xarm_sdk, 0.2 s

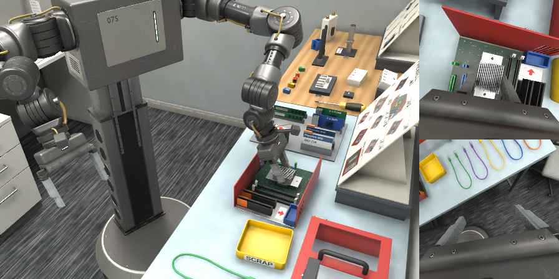R 480 -359 233, 46 9 -88, 20 -98 0, 110. L 607 206 56, 39 19 -90, 42 -91 0, 47. Base. Camera 1223 -523 857, -66 48 -58, 61 79 -3
right.set_servo_cartesian([480.4, -358.9, 233.2, 180.0, -27.8, 11.3])
right.set_gripper_position(850)
left.set_servo_cartesian([607.3, 206.3, 55.9, -179.7, -25.8, 24.8])
left.set_gripper_position(367)
base.move(0.0, 0.0, 0.0)

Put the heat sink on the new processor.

right.set_servo_cartesian([480.5, -358.9, 233.1, 180.0, -27.8, 11.3])
left.set_servo_cartesian([607.4, 206.1, 50.7, -179.7, -25.8, 24.8])
left.set_gripper_position(337)
base.move(-0.1, 0.0, 0.0)
